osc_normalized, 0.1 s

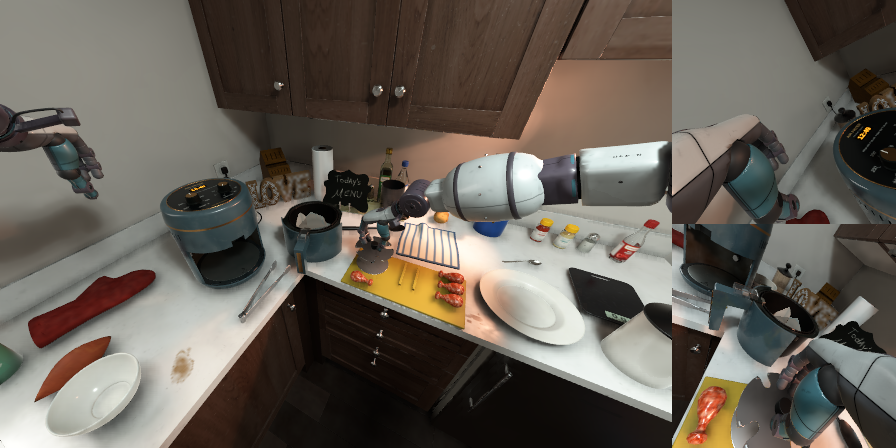R 751 -133 1020, 0 -1 -100, 74 67 0, 38, tips 22 29 153, 34 87 155, 9 88 154. L 599 550 1329, 21 13 -97, -82 -51 -25, 49, tips 22 -23 153, 30 -93 154, 6 -93 154. Base. Head 0 36. Camera 139 1 1547, 81 0 -59, 0 -100 0

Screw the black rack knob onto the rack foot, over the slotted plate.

[-0.004, -0.002, 0.005, -0.001, 0.012, 0.122, 0.36, 0.000, 0.000, 0.000, 0.000, 0.000, 0.000, 0.000, 0.000, 0.000, 0.000, 0.000, 0.000, 0.000, 0.000, 0.000, 0.18, 0.000, 0.000, 0.000, 0.000, 0.000, 0.000, 0.000, 0.000, 0.000, 0.000, 0.000, 0.000, 0.000, 0.000]
